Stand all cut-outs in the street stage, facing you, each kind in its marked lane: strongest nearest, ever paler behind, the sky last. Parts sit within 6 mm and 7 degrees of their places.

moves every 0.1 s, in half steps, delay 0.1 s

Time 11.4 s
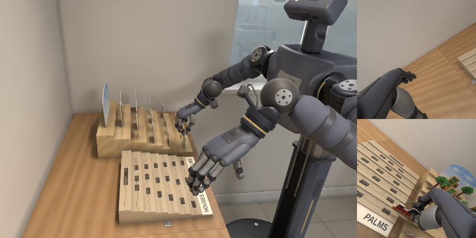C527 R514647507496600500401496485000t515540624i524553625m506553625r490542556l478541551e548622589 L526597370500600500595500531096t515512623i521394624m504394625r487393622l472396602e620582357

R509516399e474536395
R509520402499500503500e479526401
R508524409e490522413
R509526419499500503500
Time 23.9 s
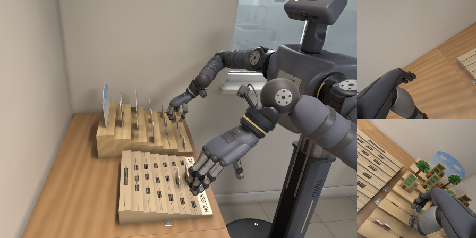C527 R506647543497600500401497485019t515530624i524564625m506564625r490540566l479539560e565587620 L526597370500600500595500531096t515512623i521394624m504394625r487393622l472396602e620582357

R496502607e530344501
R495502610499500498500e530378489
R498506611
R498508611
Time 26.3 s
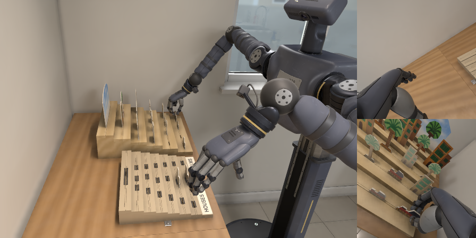C527 R504668603500600500401500484009t515534624i524558626m506558625r490540566l479539560e576559624 L526597370500600500595500531096t515512623i521394624m504394625r487393622l472396602e620582357

Rt500503501i499495500m500495500
Rt500504500m500496500
Rt500505500m500497500
Rt501508497i499496498m500498498l500500499
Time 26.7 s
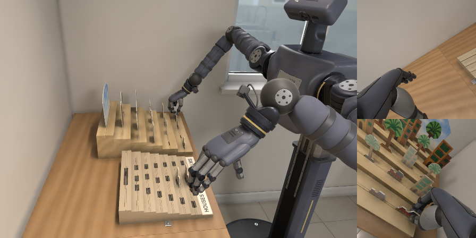C527 R503668603500600500401500484001t515537625i524552626m506552626r490540566l479539560e576559624 L526597370500600500595500531096t515512623i521394624m504394625r487393622l472396602e620582357

Rt501514495i498493497m500495497r500500497l500500497
R500496500t502518492i498490496m499492495
R500480500t502517493r500500497l501500497
R500462500r500500497l501501498
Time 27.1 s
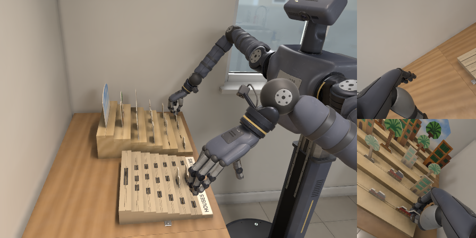C527 R503667603500600500401500484000t515539624i524552626m506552625r490540563l479539557e576559624 L526597370500600500595500531096t515512623i521394624m504394625r487393622l472396602e620582357

R500452491t502517494l501501498
R499450476r500500497l500500498
R498452447
R497456419r500501497l500500498
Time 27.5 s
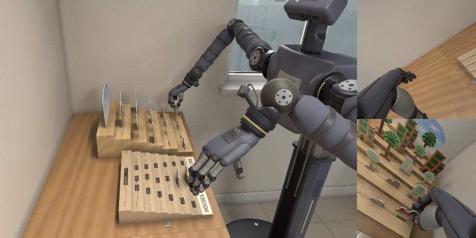C527 R503658601500600500401500484000t515538624i524551626m506552625r490540561l479540555e576550622 L526597370500600500595500531096t515512623i521394624m504394625r487393622l472396602e620582357

R497464401498500501500
R496472394499500503500
R494480391r499501498l500501499
R494486391
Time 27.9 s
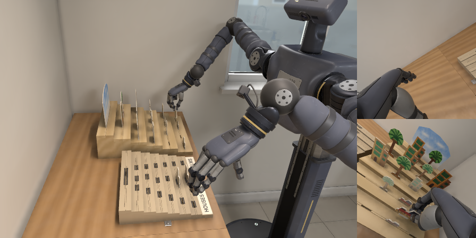C527 R502649578499600500401499484000t515538624i524551626m506552625r490541558l479540553e575548621 L526597370500600500595500531096t515512623i521394624m504394625r487393622l472396602e620582357

R494490391499500503500
R494490391r500501499l500501499
R496490390
R496494390499500503500
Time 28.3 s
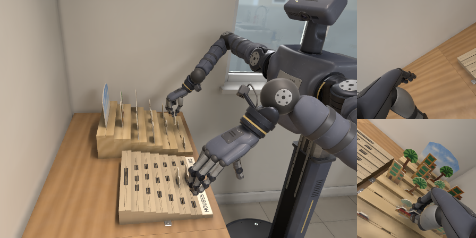C527 R501647554497600500401497484000t515538624i524551626m506552625r490542556l478541551e568567623 L526597370500600500595500531096t515512623i521394624m504394625r487393622l472396602e620582357

R494498391
R493498389
R495500388
R497502387499500503500
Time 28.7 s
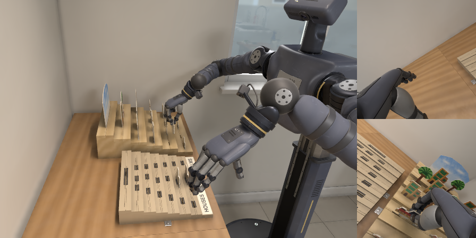C527 R500646530496600499401496484000t515538624i524551626m506552625r490542556l478542551e559602612 L526597370500600500595500531096t515512623i521394624m504394625r487393622l472396602e620582357

R497502387
R495504388
R495506388501500502500
R496508390
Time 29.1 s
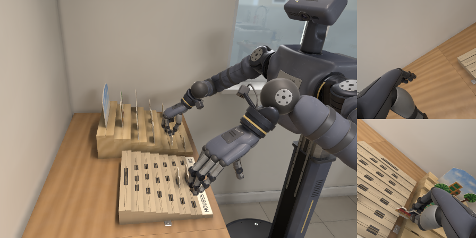C527 R499647508495600499401495484000t515538624i524551626m506552625r490542556l478542551e547621588 L526597370500600500595500531096t515512623i521394624m504394625r487393622l472396602e620582357

R496510390499500503500e466526394
R496514390e474518399
R496518399e483514403
R496524408e491512415
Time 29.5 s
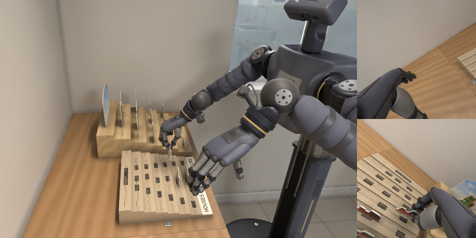C527 R498649484494600499401494484000t515539624i524551626m506552625r490542556l478542551e539628564 L526597370500600500595500531096t515512623i521394624m504394625r487393622l472396602e620582357

R498528429499500503500i497490496r500501500
R499532453
R500534478
R500532496
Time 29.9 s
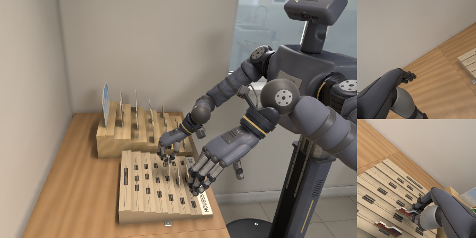C527 R498656467493600500401493484000t515538624i524550625m506552625r490543556l478542551e538630550 L526597370500600500595500531096t515512623i521394624m504394625r487393622l472396602e620582357

R500520500
hold
hold
hold
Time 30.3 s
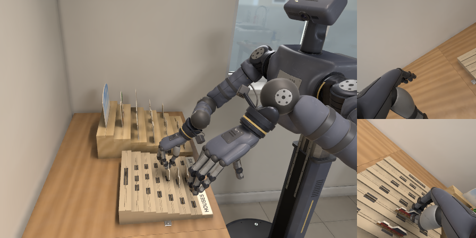C527 R497660467493600499401493485000t515538624i524550625m506552625r490543556l478542551e540632549 L526597370500600500595500531096t515512623i521394624m504394625r487393622l472396602e620582357

R499500503498504496500
R497504504495510491500
R498508501495512491500
R500510500
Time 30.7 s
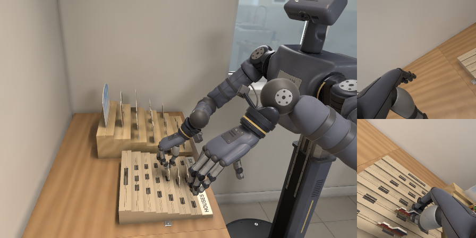C527 R497660467497600497401497489000t515538624i524550625m506552625r490543556l478542551e540632549 L526597370500600500595500531096t515512623i521394624m504394625r487393622l472396602e620582357

R500510500
R498510501
R498510501
R500510500
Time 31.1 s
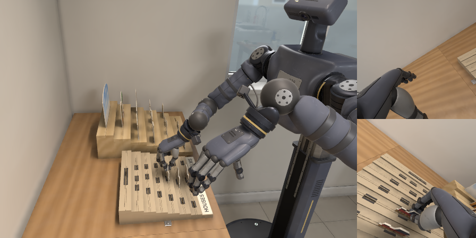C527 R497662467498600497400498491000t515538624i524550625m506552625r490543556l478542551e541633548 L526597370500600500595500531096t515512623i521394624m504394625r487393622l472396602e620582357

R500510500
R500508500
R501506502
Rt503518493
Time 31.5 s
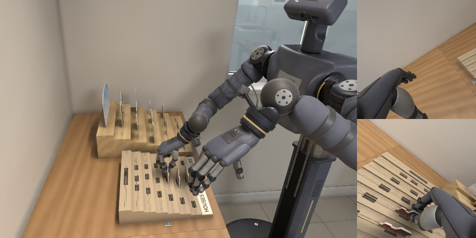C527 R497664467498600497400497491000t515538624i524550625m506552625r490543556l478542551e542634548 L526597370500600500595500531096t515512623i521394624m504394625r487393622l472396602e620582357

hold
R500502500
hold
Rt502509497i498495498m500496498
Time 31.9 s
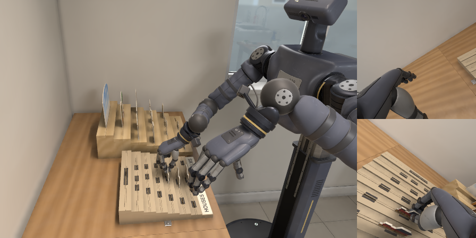C527 R497665467498600497400497491000t515538624i524550625m506552625r490543556l478542551e542634549 L526597370500600500595500531096t515512623i521394624m504394625r487393622l472396602e620582357

R500504500t500499500i500499500m500499500
R500502500t500499500i500502500m500502500
R500500500t500498500i501504500m500503500
R500486500t500497500i500505500m500504500
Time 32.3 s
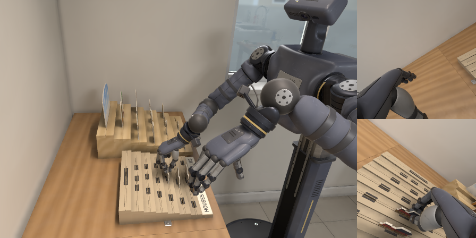C527 R497665467498600497400497491001t515536625i525551626m506553625r490543556l478542551e542634548 L527597370500600500595500531096t515512623i521394624m504394625r487393622l472396602e620582357

R500466500t500493500i500511500m500508500r500499502l500499501
R501454506i499510500m500509500r500500504l500500503e484484504
R505452515500498500500r500499504l500499503
R511456539r500497504l501498506
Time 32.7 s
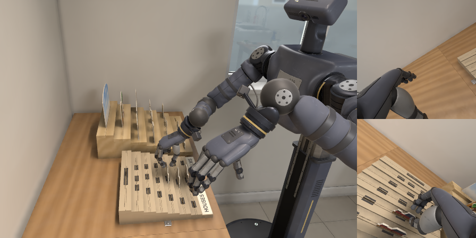C527 R497657468498600497400497491018t514530625i524562626m506562625r490543559l478541553e540632548 L526597370500600500595500531096t515512623i521394624m504394625r487393622l472396602e620582357

R519462569502498499500r500497504
R525472593502496499500r500499505l500500503
R527484603501496497500l500500502
R529492606501498497500r500500502e525484606
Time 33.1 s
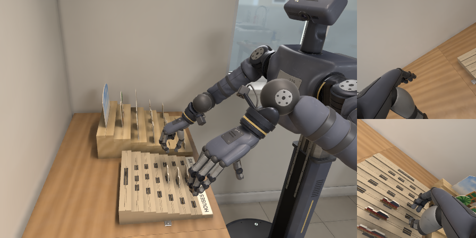C527 R502650484498600498401498488020t515529625i524564626m506564625r490540564l478540558e540630561 L526597370500600500595500531096t515512623i521394624m504394625r487393622l472396602e620582357

R529496606502498499500r500500501e531474610
R528500605502498499500
R531504605503496496500
R531508605
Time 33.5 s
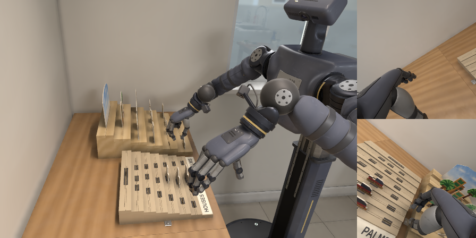C527 R508650507499600498401499487020t515529625i524564626m506564625r490540566l478539559e548626585 L526597370500600500595500531096t515512623i521394624m504394625r487393622l472396602e620582357

R527514603502498499500
R525520588502498499500
R518526567502498499500
R512532541
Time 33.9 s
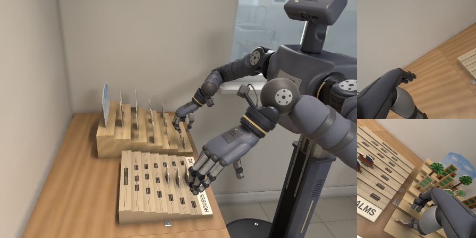C527 R514653528500600499401500485020t515529625i524564626m506564625r490540566l478539559e560611608 L527597370500600500595500531096t515512623i521394624m504394625r487393622l472396602e620582357

R504538521
R501530506
R501514502
hold
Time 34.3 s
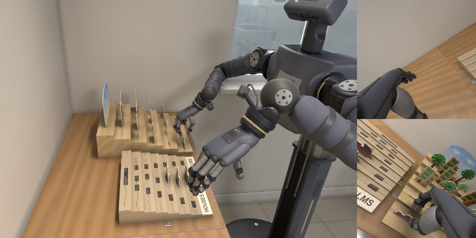C527 R515660532500600500401500484020t515529625i524564626m506564625r490540566l478539559e565606613 L526597370500600500595500531096t515512623i521394624m504394625r487393622l472396602e620582357

R500500500
hold
R500508500
R500522500
R500532500
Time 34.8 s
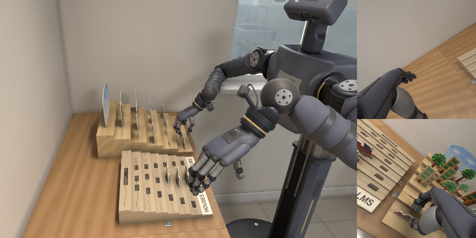C527 R515660532500600500401500484020t515529625i524564626m506564625r490540566l478539559e565607613 L526597370500600500595500531096t515512623i521394624m504394625r487393622l472396602e620582357

R500538500e503510496
R500536500t500506500i500494500m500496500
R500530500
R502520499t500506500i500494500m500496501
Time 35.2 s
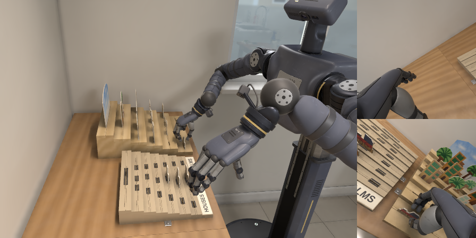C527 R515667532500600500401500484020t515529625i524564626m506564625r490540566l478539559e566609612 L526597370500600500595500531096t515512623i521394624m504394625r487393622l472396602e620582357

R502508499t500505500i500494500m500496500
Rt500505500i500494500m500495500
Rt500505500i500494500m500494500
Rt500506500m500495500
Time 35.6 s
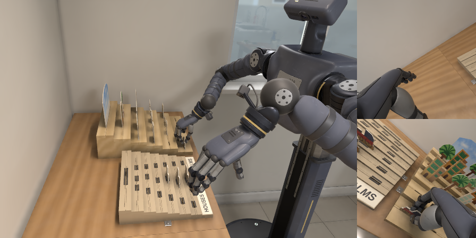C527 R515671532500600500401500484005t515537625i524556626m506558625r490540566l478539559e567610612 L526597370500600500595500531096t515512623i521394624m504394625r487393622l472396602e620582357

Rt500501500i499498499m500495500
Rt501508497i498494498m500498498
Rt502515494i498492497m500496497r500500497l501500498
Rt503522491i498491496m500495496
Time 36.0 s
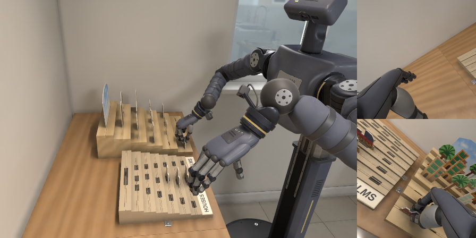C527 R515670532500600500401500485000t515537626i524552626m506553626r490540566l478539559e567610612 L526597370500600500595500531096t515512623i521394624m504394625r487393622l472396602e620582357

R500490500r500500497l501501497
R500472500t502519492r500500497
R498458496r500500497l500500498
R496452488r500500497l500500498
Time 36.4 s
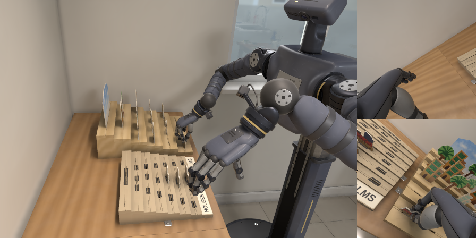C527 R515668532500600500401500485000t515539625i524551626m507552624r490540562l479540556e566609612 L526597370500600500595500531096t515512623i521394624m504394625r487393622l472396602e620582357

R489450470i498495498m499493497r500500497l500500498
R478450444501498502500
R470454423499498503500t505520493r500501498l500501498
R467462412499500503500
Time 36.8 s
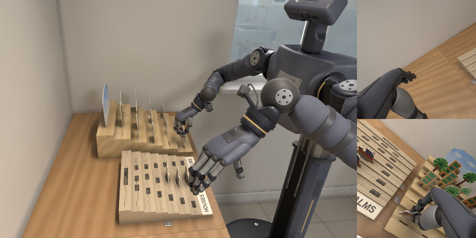C527 R512657525499600500401499484000t513539624i523549625m506554625r490540559l479540554e561613607 L527597370500600500595500531096t515512623i521394624m504394625r487393622l472396602e620582357

R467468407
R466474405499500503500r499501499l500501498
R466478405e444526398
R466482405499500503500e449514398
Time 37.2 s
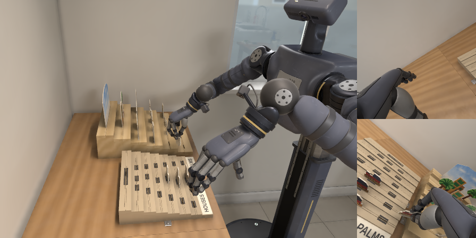C527 R505650505498600499401498484000t513539625i523549625m506554625r490541557l478541552e549626585 L526597370500600500595500531096t515512623i521394624m504394625r487393622l472396602e620582357

R465486404m499492496r500501499e458508398
R465492404499500503500e466504401
R465498404e470500405
R465506404499500503500e476498409
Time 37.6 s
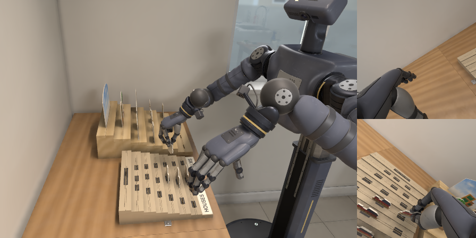C527 R497647484497600499401497484000t513539625i523549625m506554625r490542556l478542551e539628563 L526597370500600500595500531096t515512623i521394624m504394625r487393622l472396602e620582357

R467516412500500504500e486496420
R474528426
R480536447497500504500
R489542470
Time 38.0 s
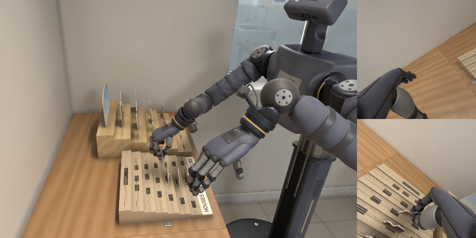C527 R491649467495600500401495484000t513539625i523549625m506554625r490542556l478542551e535627545 L526597370500600500595500531096t515512623i521394624m504394625r487393622l472396602e620582357

R495542489
R498538496t506520492i499496498r500501500
R500526500
R501512502
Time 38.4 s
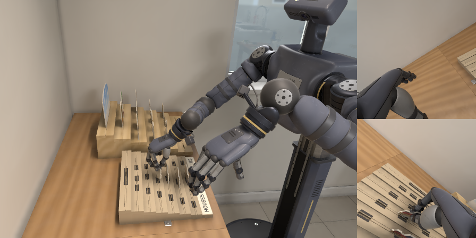C527 R488659460494600499401494484000t513539625i523549625m506554625r490542556l478542551e537629541 L526597370500600500595500531096t515512623i521394624m504394625r487393622l472396602e620582357

hold
hold
hold
hold
R500502500499508498500
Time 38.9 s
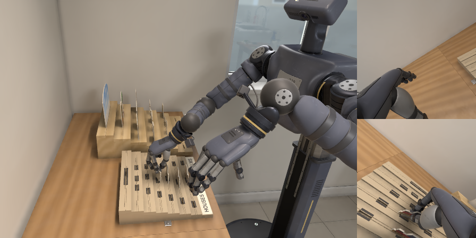C527 R489660460494600499401494484000t514539625i523550625m506554625r490543556l478542551e538630542 L526597370500600500595500531096t515512623i521394624m504394625r487393622l472396602e620582357

R500502500502520495500
R499504498503528492500
R498504496501530493500
R499506498502522495500
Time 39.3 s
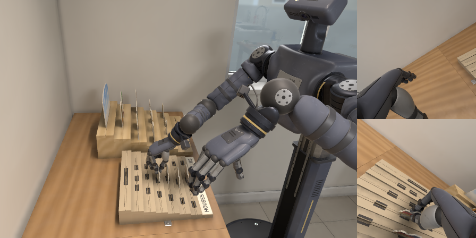C527 R488661460498600500400498499000t514539625i523550625m506554625r490543556l478542551e539630537 L526597370500600500595500531096t515512623i521394624m504394625r487393622l472396602e620582357

R498508501501510497500
R499510503
R501510502
R501510502
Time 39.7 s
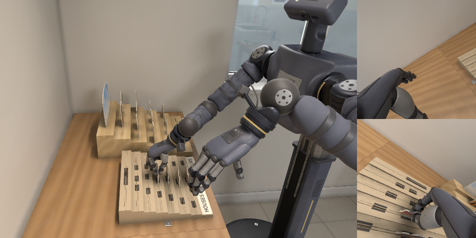C527 R488663460500600500400500507000t514539625i523550625m506554625r490543556l478542551e539630534 L526597370500600500595500531096t515512623i521394624m504394625r487393622l472396602e620582357

R500510500
R500510500e496498502
R500508500
hold
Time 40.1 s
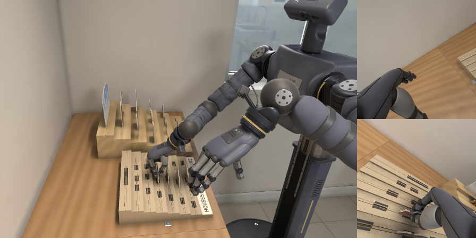C527 R488665460500600501400500507000t514539625i523550625m506554625r490543556l478542551e540631534 L526597370500600500595500531096t515512623i521394624m504394625r487393622l472396602e620582357

R501504502
hold
R500502500
hold
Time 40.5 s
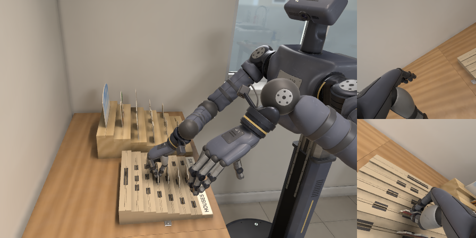C527 R488665460500600500400500507000t514539624i523550625m506554625r490543556l478542551e539631535 L527597370500600500595500531096t515512623i521394624m504394625r487393622l472396602e620582357

Rt503511496i500498499m500496498
R500504500t501500500i500501500m500499500
Rt500499500i500502501m500502500
R503500501t500498500i501506502m500503500
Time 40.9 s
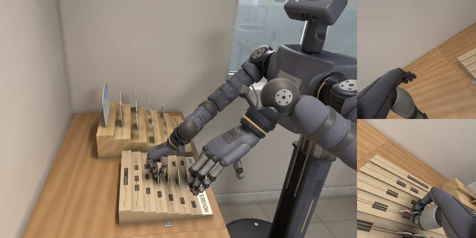C527 R488666460500600500400500507000t513538625i524549625m506554625r490543556l478542551e539631534 L526597370500600500595500531096t515512623i521394624m504394625r487393622l472396602e620582357

R503488501t501498500i501506501m500505500
R500468500t501493500i500511500m500508500r500499502l500499501
R499450503i499513500m500508500r500500504l501498505
R500442509i500509499m500505500r500499504l500499504
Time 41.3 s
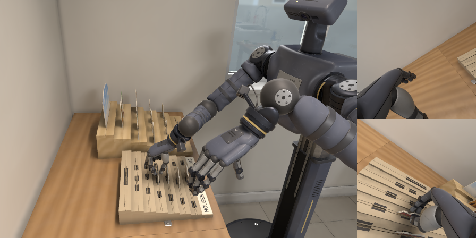C527 R488663460500600500400500507009t514534625i524556626m506559625r490543557l478542551e539630534 L526597370500600500595500531096t515512623i521394624m504394625r487393622l472396602e620582357

R499440530500498500500r500497504l501498504
R500438558500496500500i500500499r500498504l500499504
R501442582500494500500t501500500r500499505l501499504e484488571
R501452596500494500500e491490583
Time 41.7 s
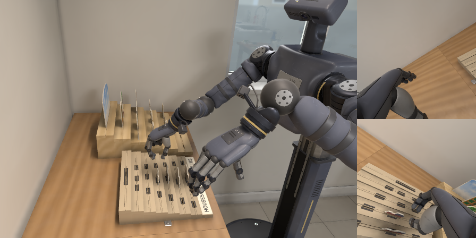C527 R488648469499600500400499505020t514529625i524564625m506564625r490540563l478539557e536628539 L526597370500600500595500531096t515512623i521394624m504394625r487393622l472396602e620582357

R501462600501494497500e499492590
R502470602501494497500l500500501
R501474605500494500500
R502478606500494500500
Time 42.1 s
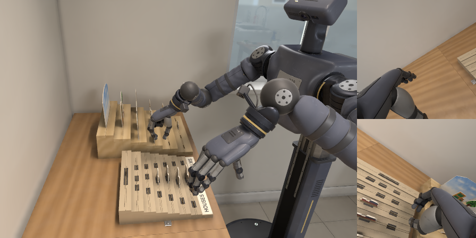C527 R489640491500600500400500500020t515530625i523564625m506564625r490540566l479539559e535626559 L526597370500600500595500531096t515512623i521394624m504394625r487393622l472396602e620582357

R502482606500494500500
R500486607502494499500
R500490607502494499500e540466605
R500492607500494500500
